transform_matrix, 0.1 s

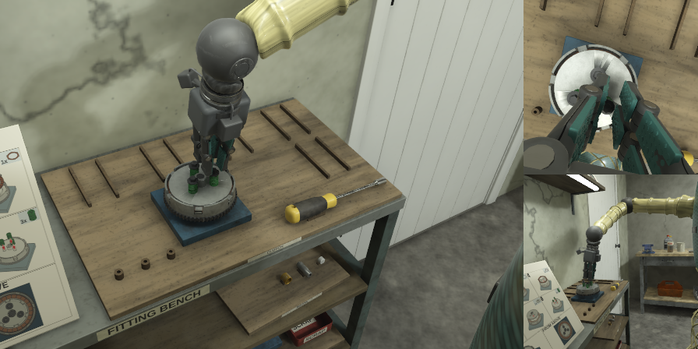R 719 -45 133, 21 -4 -98, -16 -99 0, 16. Base. Camera 105 406 747, 56 -52 -65, -64 -77 6
matrix: 0.963 -0.160 0.215 0.719 -0.156 -0.987 -0.040 -0.045 0.218 0.005 -0.976 0.133; gripper: 0.016
base: 0.000 0.000 0.000

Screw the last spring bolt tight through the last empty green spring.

matrix: 0.941 0.263 0.211 0.718 0.256 -0.965 0.062 -0.040 0.220 -0.004 -0.976 0.131
